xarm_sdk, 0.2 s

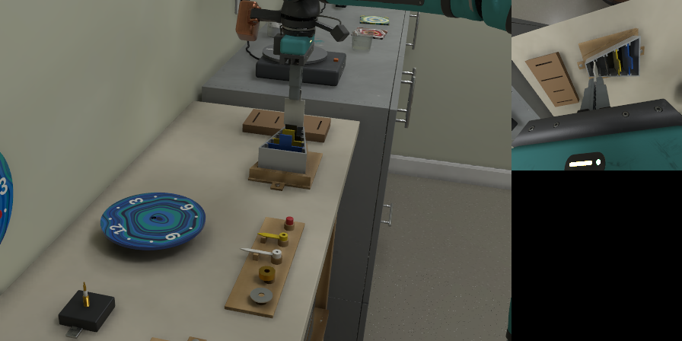R 627 6 148, 0 0 -100, -55 84 0, 2. Camera -171 854 568, 65 -61 -46, -67 -74 3
arm.set_servo_cartesian([627.5, 5.8, 148.5, -179.9, -0.2, -146.7])
arm.set_gripper_position(13)

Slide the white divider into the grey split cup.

arm.set_servo_cartesian([627.3, 6.6, 137.3, -179.9, -0.3, -146.7])
arm.set_gripper_position(0)
